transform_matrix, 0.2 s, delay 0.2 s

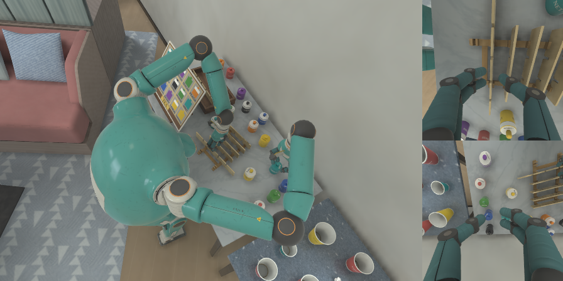R 440 -265 1109, -1 -1 -100, 0 100 -1, 25, tips 0 -21 145, 12 20 147, -12 20 147. L 347 26 874, -7 0 -100, 98 19 -7, 21, tips 0 19 146, 12 -19 147, -12 -19 147. Base. Camera -72 -479 1970, 32 42 -85, 87 -48 9
right matrix: -1.000 0.000 -0.007 0.440 0.000 1.000 -0.011 -0.265 0.007 -0.011 -1.000 1.109; gripper: 0.025; thumb: 0.000 -0.021 0.145; index: 0.012 0.020 0.147; middle: -0.012 0.020 0.147
left matrix: -0.188 0.980 -0.069 0.347 0.982 0.188 -0.001 0.026 0.012 -0.068 -0.998 0.874; gripper: 0.021; thumb: 0.000 0.019 0.146; index: 0.012 -0.019 0.147; middle: -0.012 -0.019 0.147
base: 0.000 0.000 0.000

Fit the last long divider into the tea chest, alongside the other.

right matrix: -1.000 0.000 -0.007 0.440 0.000 1.000 -0.011 -0.264 0.007 -0.011 -1.000 1.109; thumb: 0.000 -0.022 0.145; index: 0.012 0.021 0.147; middle: -0.012 0.021 0.147
left matrix: -0.191 0.979 -0.066 0.340 0.982 0.191 -0.010 0.020 0.003 -0.067 -0.998 0.863
